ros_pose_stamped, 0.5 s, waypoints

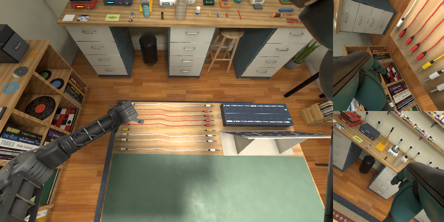R 610 45 658, 0 0 -100, 100 0 0, 72, tips 15 -12 123, 16 105 124, 6 44 74, -10 40 66. L 457 278 161, -42 53 -74, -91 -27 32, 72, tips 15 12 123, 16 -106 124, 6 -44 74, -10 -40 66. Base. Head 0 65. Camera 221 0 840, 42 0 -91, 0 -100 0
right_pose: {position: {x: 0.6100, y: 0.0449, z: 0.6581}, orientation: {x: -0.707, y: -0.707, z: 0.001, w: 0.000}}
right_gripper: {position: 0.0718}
right_thumb: {thumb_x: 0.0151, thumb_y: -0.0123, thumb_z: 0.1230}
right_index: {index_x: 0.0156, index_y: 0.1055, index_z: 0.1238}
right_middle: {middle_x: 0.0059, middle_y: 0.0436, middle_z: 0.0742}
right_ring: {ring_x: -0.0101, ring_y: 0.0401, ring_z: 0.0663}
left_pose: {position: {x: 0.4574, y: 0.2778, z: 0.1610}, orientation: {x: -0.714, y: 0.600, z: 0.354, w: 0.071}}
left_gripper: {position: 0.0718}
left_thumb: {thumb_x: 0.0151, thumb_y: 0.0123, thumb_z: 0.1230}
left_index: {index_x: 0.0155, index_y: -0.1055, index_z: 0.1238}
left_middle: {middle_x: 0.0064, middle_y: -0.0436, middle_z: 0.0741}
left_ring: {ring_x: -0.0097, ring_y: -0.0399, ring_z: 0.0659}
base: {forward: 0.0000, left: 0.0000, turn_left: 0.000}
head: {pan: -0.001, tilt: 1.136}

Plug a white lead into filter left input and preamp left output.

right_pose: {position: {x: 0.6100, y: 0.0449, z: 0.6580}, orientation: {x: -0.707, y: -0.707, z: 0.000, w: 0.000}}
right_gripper: {position: 0.0715}
right_thumb: {thumb_x: 0.0149, thumb_y: -0.0120, thumb_z: 0.1231}
right_index: {index_x: 0.0157, index_y: 0.1056, index_z: 0.1242}
right_middle: {middle_x: 0.0059, middle_y: 0.0436, middle_z: 0.0741}
right_ring: {ring_x: -0.0102, ring_y: 0.0400, ring_z: 0.0665}
left_pose: {position: {x: 0.4689, y: 0.2229, z: 0.1325}, orientation: {x: -0.619, y: 0.618, z: 0.346, w: 0.340}}
left_gripper: {position: 0.0719}
left_thumb: {thumb_x: 0.0150, thumb_y: 0.0120, thumb_z: 0.1231}
left_index: {index_x: 0.0157, index_y: -0.1057, index_z: 0.1242}
left_middle: {middle_x: 0.0061, middle_y: -0.0436, middle_z: 0.0739}
left_ring: {ring_x: -0.0097, ring_y: -0.0399, ring_z: 0.0658}
base: {forward: 0.0000, left: -0.0003, turn_left: 0.000}
head: {pan: 0.001, tilt: 1.135}
